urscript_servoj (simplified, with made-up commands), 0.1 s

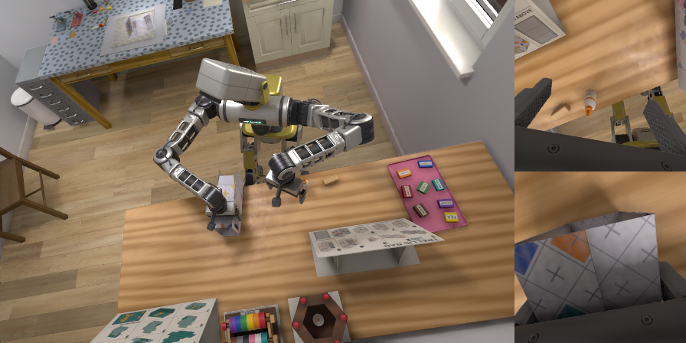R joints 92 21 -85 86 -93 93 -126, 491 -55 82, 8 2 -100, 18 -98 0, 95. L joints 136 41 -109 94 -55 100 33, 411 194 271, 0 0 -100, -31 -95 0, 110. Torso joints 336. Base. Camera 747 310 1178, -40 -23 -89, -21 96 -16
right: servoj([1.5981, 0.3672, -1.4792, 1.5014, -1.6197, 1.6227, -2.1963])
right: rq_move(36)
left: servoj([2.3710, 0.7107, -1.8958, 1.6400, -0.9653, 1.7516, 0.5744])
left: rq_move(0)
set_torso([0.336])
set_base([0.000, 0.000, 0.0000])

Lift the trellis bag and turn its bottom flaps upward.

right: servoj([1.5848, 0.3722, -1.4879, 1.5143, -1.6380, 1.6048, -2.1892])
right: rq_move(43)
set_base([0.000, 0.000, -0.0001])
